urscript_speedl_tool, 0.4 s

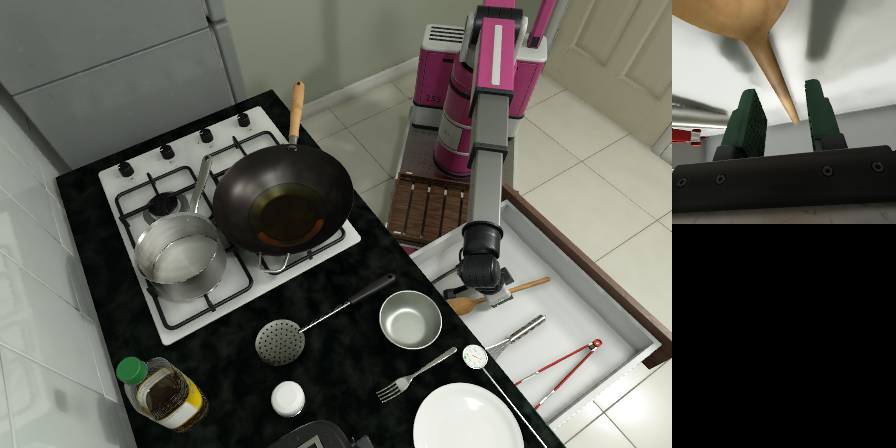R 368 1017 482, 48 87 15, -29 0 96, 36. Camera 1774, -3 82 57, 100 4 0

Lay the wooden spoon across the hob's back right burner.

speedl(in_tool([0.010, -0.001, 0.016, 0.00, 0.00, 0.00]), a=5)
rq_move(254)
